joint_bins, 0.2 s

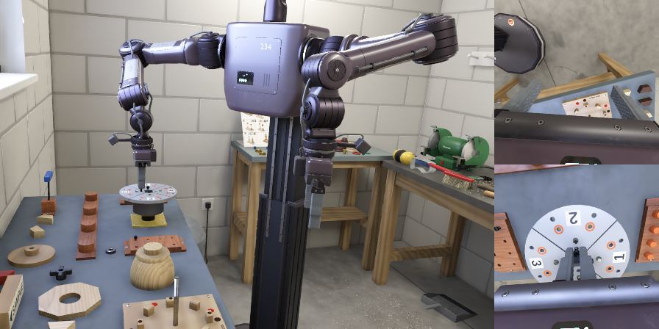R joints 74 75 -107 123 -64 -21 -10, 317 -293 130, 0 0 -100, -59 -81 0, 9. L joints 120 68 -133 105 -73 6 66, 439 380 253, 0 0 -100, 84 54 0, 110. Torso joints 915. Base. Camera 1192 745 552, -79 -56 -25, -59 80 7

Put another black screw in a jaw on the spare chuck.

127 127 128 127 129 128 128 0 128 128 128 128 128 128 128 255 128 128 128 128
